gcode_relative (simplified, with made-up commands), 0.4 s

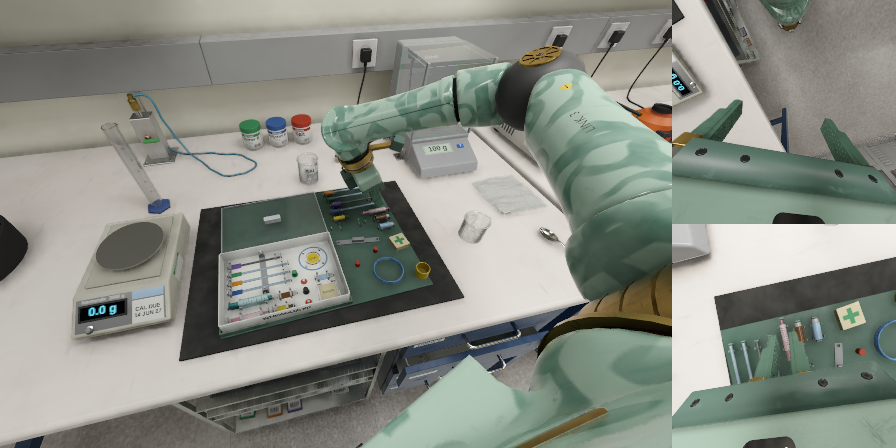R 516 -394 64, -13 -40 -91, -95 30 0, 15. L 342 381 238, 0 -1 -100, -57 82 0, 110. Base. Camera 149 -43 508, 57 -37 -73, -54 -84 0

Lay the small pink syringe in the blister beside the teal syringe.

T1 G91 G1 X0.5 Y-4.3 Z-6.6
